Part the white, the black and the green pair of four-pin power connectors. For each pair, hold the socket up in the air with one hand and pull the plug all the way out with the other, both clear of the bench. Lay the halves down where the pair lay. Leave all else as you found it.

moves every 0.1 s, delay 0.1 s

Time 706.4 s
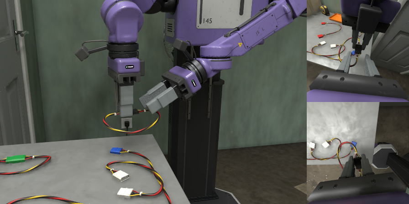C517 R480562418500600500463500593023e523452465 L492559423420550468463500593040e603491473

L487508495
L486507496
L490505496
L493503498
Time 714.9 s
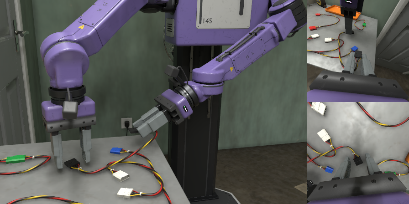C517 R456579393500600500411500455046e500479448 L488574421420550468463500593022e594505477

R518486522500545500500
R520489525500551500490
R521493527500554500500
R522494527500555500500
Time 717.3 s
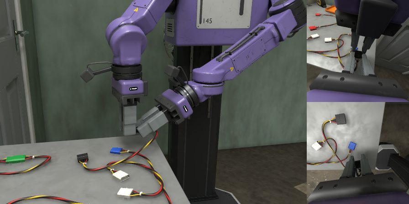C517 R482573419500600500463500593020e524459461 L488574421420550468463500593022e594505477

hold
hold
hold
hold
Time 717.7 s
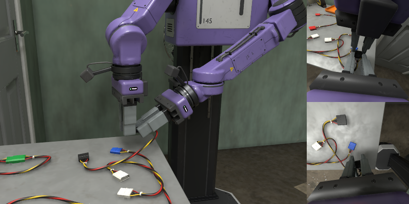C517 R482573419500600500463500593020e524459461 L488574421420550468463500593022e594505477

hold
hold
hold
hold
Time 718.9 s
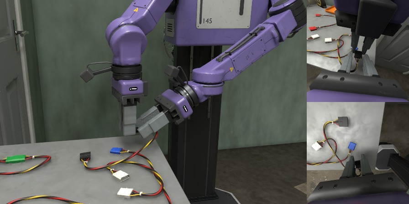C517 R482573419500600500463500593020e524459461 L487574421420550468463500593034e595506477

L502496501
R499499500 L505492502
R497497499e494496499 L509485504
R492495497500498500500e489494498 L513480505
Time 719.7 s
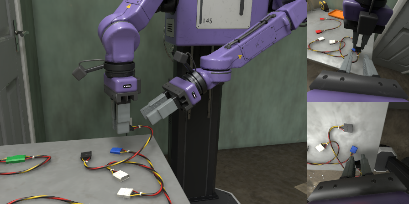C517 R477571416500600500455500589020e519458460 L493565423420550468463500593034e602498474

R468494474499458500500
R466495472499452500500e470509487
R466496472499449500500e478517487
R466496472500448500500e484524486
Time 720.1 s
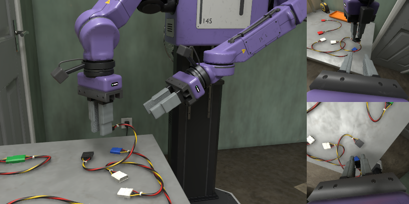C517 R467569408500600500419500559020e509458456 L494562424420550468463500593034e605494473

R467497471500448500500e484527486
R468500471500450500500e482530486
R468507473499454500500e480534486
R470516475499459500500e476535488
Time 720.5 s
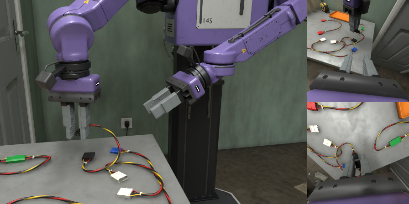C517 R456569398500600501400500506020e503466451 L495562424420550468463500593034e605494473

R474525479499468500500
R480530484499477500500e477536492
R487530490499487500500e487533495
R493526494499493501500
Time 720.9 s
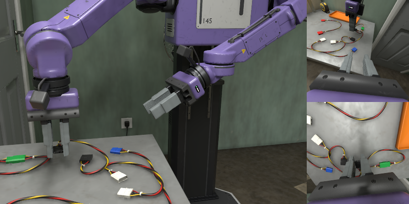C517 R448577392500600501404501471020e495478448 L494562424420550468463500593034e605494473

R498518497
R500511499
R500505500
R500502501500500500510
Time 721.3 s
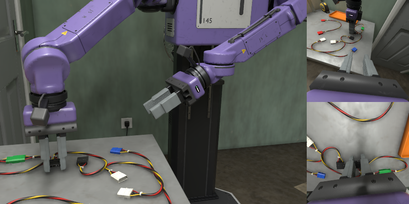C517 R447582391500600500406500467020e493485447 L494562424420550468463500593034e605494473

R500501501500500499509
hold
hold
hold
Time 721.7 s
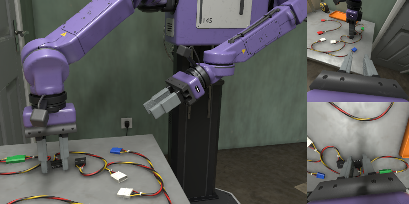C517 R447583391500600500406500467029e493486447 L494562424420550468463500593034e605494473

hold
hold
hold
hold
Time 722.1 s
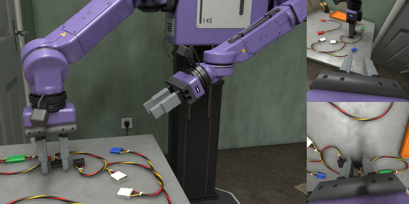C517 R447583391500600500406500467029e493486447 L494562424420550468463500593034e605494473

hold
hold
hold
hold
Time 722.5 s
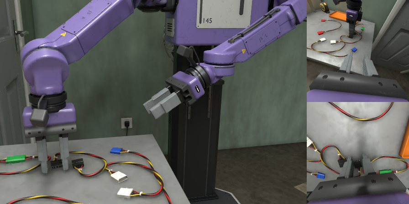C517 R447583391500600500406500467029e493486447 L494562424420550468463500593034e605494473

hold
hold
hold
hold
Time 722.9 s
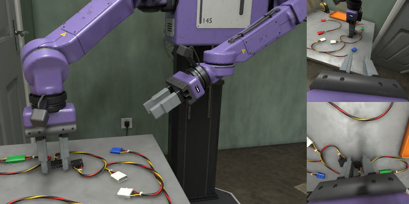C517 R447583391500600500406500467029e493486447 L494562424420550468463500593034e605494473

hold
hold
R500495500 L500499500
R499490500500498500500 L501498501500501500500
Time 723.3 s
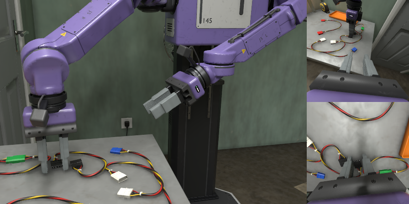C517 R447583391500600500406500467029e493486447 L494562424420550468463500593034e605494473

R498483501500495501500 L501496501
R495477503500490501504 L502494501500502500500
R490475505500481500500 L502493501500503500500
R485476508500471500505e495485501 L502492502500504500506
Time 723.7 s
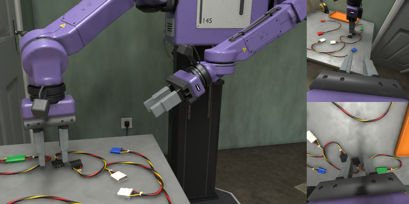C517 R446578391500600500408500461033e494482447 L495561424419550469464500593034e605493473

R480483510501461500500e495491502 L502491502500504500500
R476489512501453500505e491494502 L502490502500504500500
R474492512500449500500e486495501 L502490501500504500500
R473494513500446500505e484494502 L502490501500505500500
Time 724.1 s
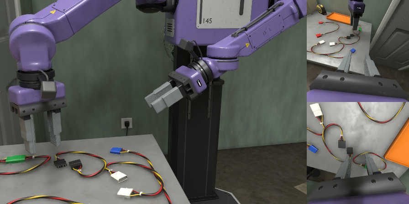C517 R439572394500600500433500426043e492478448 L495558425418550473468500595040e606491473

R472494514500446500500 L502491502
R473495514500446500504 L502493502500504500500
R475495513500450500500 L502494501
R478496512501456500500
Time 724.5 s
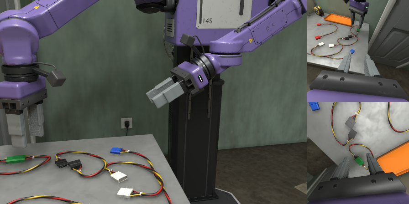C517 R430570399500600500487500401052e486475449 L496555425417550476473500596040e607488473

R483497509501466500500e478490507 L501497500500501500500
R488498506501476500500e477488509
R494498503500486500500e482489507
L500500501
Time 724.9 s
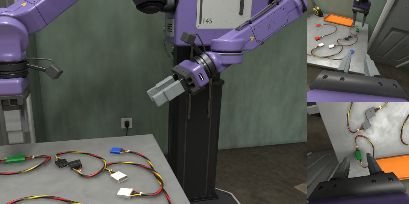C517 R425569402500600500525500403052e478472451 L496555425417550477474500597040e607487473

hold
hold
L500500500
hold
R500502500500500500482
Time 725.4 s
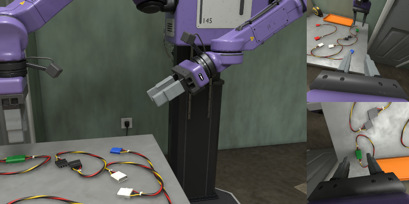C517 R425569402500600500528500404052e475470452 L496555425416550477474500597040e607487473

R500507500
R501515500
R501523499500499500500
R501529498
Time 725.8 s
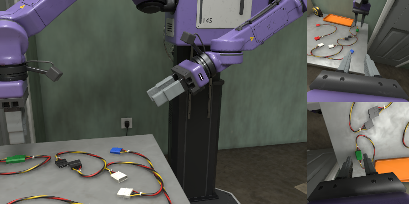C517 R425572402500600500528500404034e475471452 L496555425416550477474500597040e607487473

R501530498
R501526499
R501518500
R501510500
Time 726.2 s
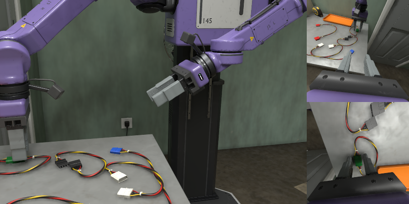C517 R425581401500600500529500404034e474478451 L496555425417550477474500597040e607487473

hold
R500502500500500500466
R500500500
hold
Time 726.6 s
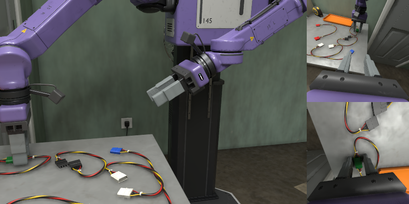C517 R425583401500600500529500404023e473480450 L496555425417550477474500597040e607487473

hold
R501498500500501500500
R502494501500503500500
R504487502499507500500
R507479503500512500500
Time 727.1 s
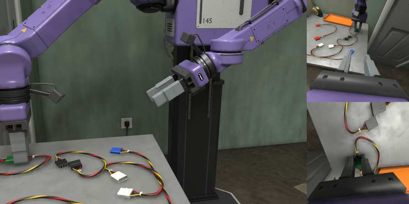C517 R425582401500600500527500404023e474480450 L496555425417550477474500597040e607487473

R512473504500519500500
R517472506500527500500
R522475508500536500500
R526481510500544500500
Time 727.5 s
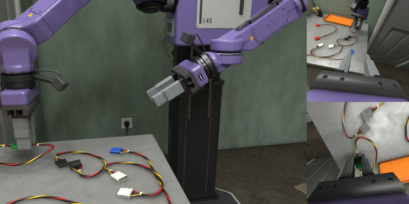C517 R429574402500600499505499400023e478473450 L496555425416550477474500597040e607487473

R529487511501550500500
R531492512501554500500
R533493512500555500500
R533494512500555500500
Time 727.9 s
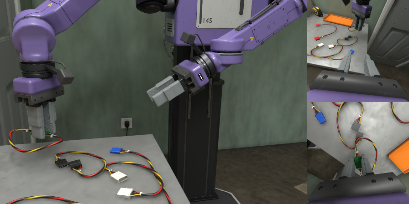C517 R439570406500600500452500412023e491468450 L496555425416550477474500597040e607487473

R533494512500555500500
R533494512500556500500
R533494512500556500500
R532494512500556500500
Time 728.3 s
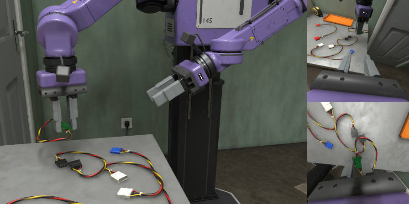C517 R449568410500600500410500457023e505468451 L496555425416550477474500597040e607487473

R533494512500555500500
R532494512500555500500e532497512
R533495512500555500500e522486514
R533494512500556499500e513476515
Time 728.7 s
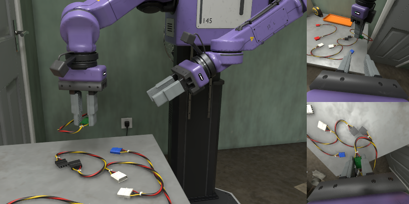C517 R460566413499600500402500518023e519469454 L496555425416550477474500597040e607487473

R533494512500556499500e509472516 L499501500
R532494512500556499500e506472516 L496503499
R531494511501553500500e506474516 L493507499
R529495510501549500500e504477515 L490511497
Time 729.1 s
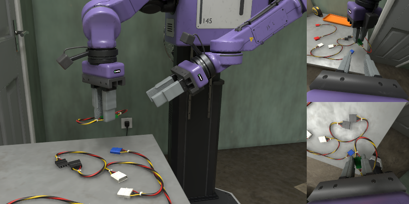C517 R470564417500600499431501572023e523461459 L496555425416550478474500597040e607488473

R524496508501540500500e502480513 L489512497
R518497506500530500500e499484510 L489511497
R511498504500519500500e498489506 L492508498
hold
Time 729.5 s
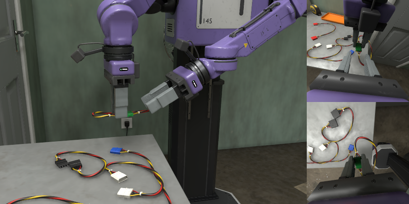C517 R478563420500600500468500595023e524454464 L492559424416550478474500597040e603491473

hold
hold
hold
L498501499
L495502499
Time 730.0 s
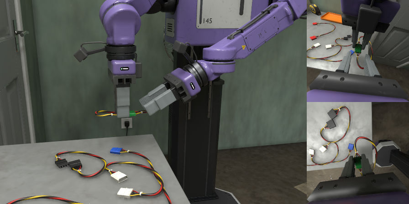C517 R479563420500600500473500596023e524453465 L491560424416550477474500597040e601493474

L491505498
L487506497
L486508496
L486508496e484515505
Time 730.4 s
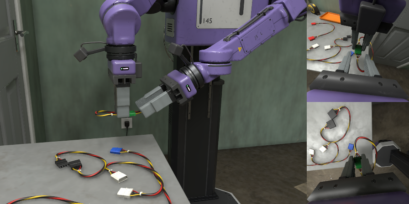C517 R479563420500600500473500596023e524453465 L488561423416550478474500597040e598494474

L489506497e489515504
L493504498e495512503
hold
hold
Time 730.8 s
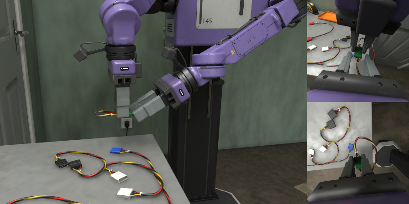C517 R479563420500600500473500596023e524453465 L485563422417550478474500597040e594499476

hold
hold
hold
L500500500500500500460
hold
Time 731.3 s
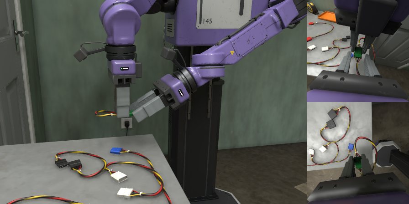C517 R479563420500600500473500596023e524453465 L485563422416550477474500597040e594499476

hold
hold
L501500501500498500500
L502500501500494500500
R500499501500501500500 L504499502500492500500
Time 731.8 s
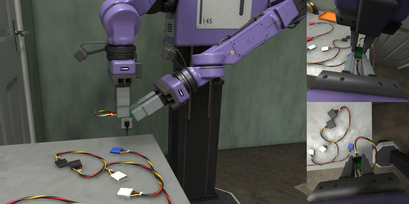C517 R479563420500600500473500596023e524453465 L485563422417550477473500596022e594499476

hold
L504499501500501500500
L504500500500511500500
R499500499 L504500499500515500500
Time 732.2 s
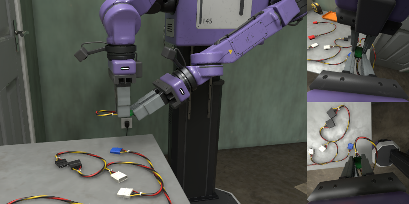C517 R479563420500600500474500597023e524452465 L485563422418550473469500595022e595497476

hold
L503500500500502500500
L502500502500490500500
L503500502500486500500
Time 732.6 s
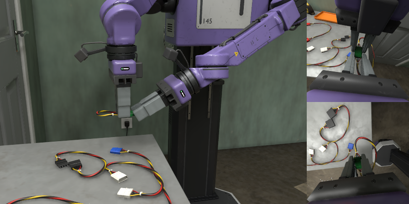C517 R479563420500600500474500597023e524452465 L486563422415550482479500598022e595500476

L503500502500488500500
L504500500500498500500
L503500499500510500500
L504500499500515500500
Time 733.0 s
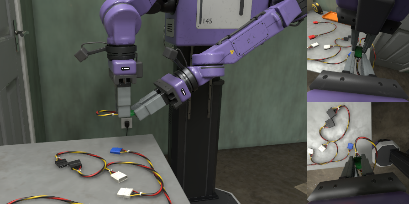C517 R479563420500600500474500597023e524453465 L486563423417550473469500595022e596498475

hold
L503500501500502499500
L502500502500490499500
L503500502500486499500
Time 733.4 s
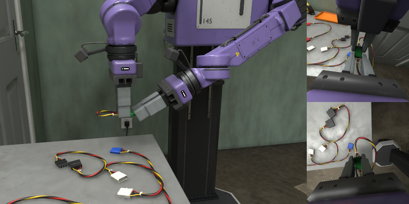C517 R479563420501600500474500597023e524452465 L486563422415550482479500598022e596501476

L503500502500488500500
L503500501500498500500
L503500499500510500500
L504500499500515500500
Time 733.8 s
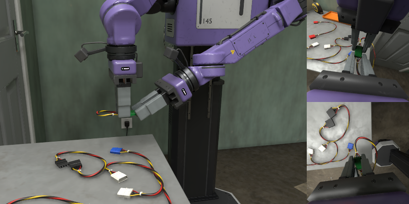C517 R479563420500600500474500597023e524453465 L487563423418550473469500595022e597497475

hold
L503500501500502500500
L502500502500490500500
L503500502500486499500
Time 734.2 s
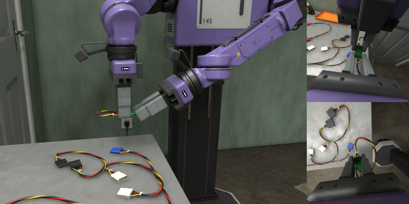C517 R479563420501600500474500597023e524452465 L487563422415550481479500598022e596500476

L503500502500489499500
L504500501500496499500
L504500500500504500500
L505500499500507500500
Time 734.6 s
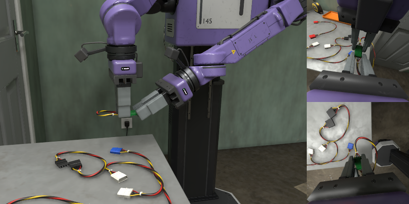C517 R479563420501600500474500596023e524453465 L487563423418550473468500595022e597497475

hold
hold
L504500501
hold
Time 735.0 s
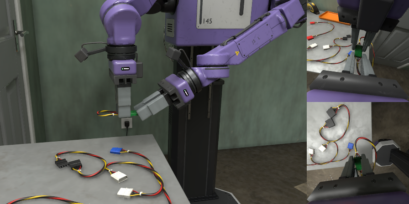C517 R479563420501600500474500597023e524452465 L488563423416550477474500597022e598499475

hold
hold
hold
R497500500
R493501499e489497496
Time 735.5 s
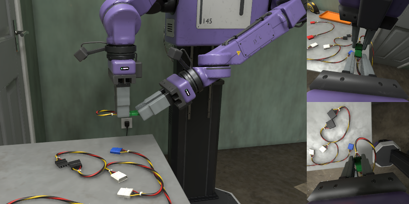C517 R479563420500600500474500597023e524453465 L489563423416550477474500597022e599498475

R487502497500504500500e481496493
R482504496500509500500
R477506497500519500500 L499502500
R474509498500528500500 L499504501
